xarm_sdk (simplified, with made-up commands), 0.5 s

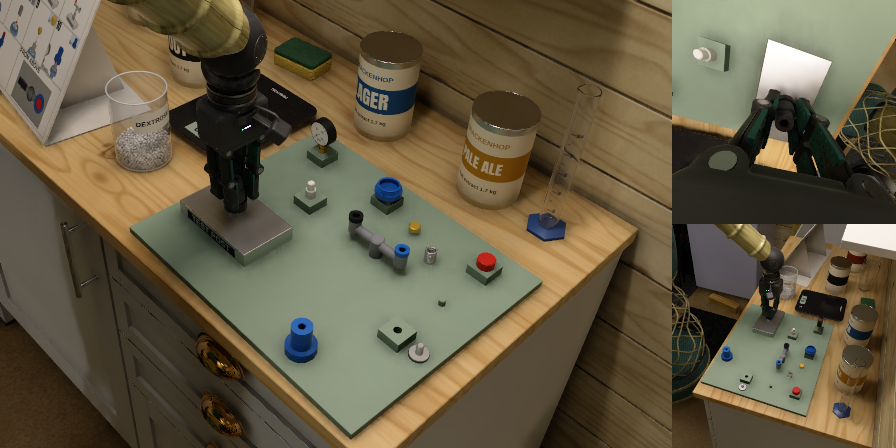R 742 -277 87, 1 1 -100, -99 13 -1, 23. Camera 123 -903 827, 60 43 -68, 63 -77 6
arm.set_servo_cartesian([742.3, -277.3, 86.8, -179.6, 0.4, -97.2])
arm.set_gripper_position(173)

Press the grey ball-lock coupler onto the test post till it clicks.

arm.set_servo_cartesian([742.2, -277.5, 71.2, -180.0, 0.5, -97.2])
arm.set_gripper_position(81)
